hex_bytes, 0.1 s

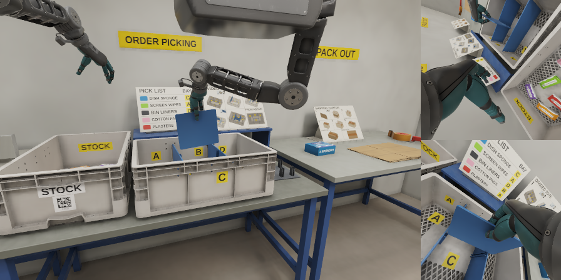R -63 148 974, 9 100 4, -26 -1 97, 0, tips 15 40 125, 24 54 126, 6 55 125, -10 43 56. L -492 -27 950, -42 77 48, -90 -26 -36, 96, tips 15 12 123, 21 -106 124, 4 -106 125, -13 -107 122. Base. Camera 497, 0 25 97, 100 -1 0

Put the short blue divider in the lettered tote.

80B7F58227EC7F880BFFF800800800800800800800800800800800800800800800800800800000800800800800800800800800800800800800800800800
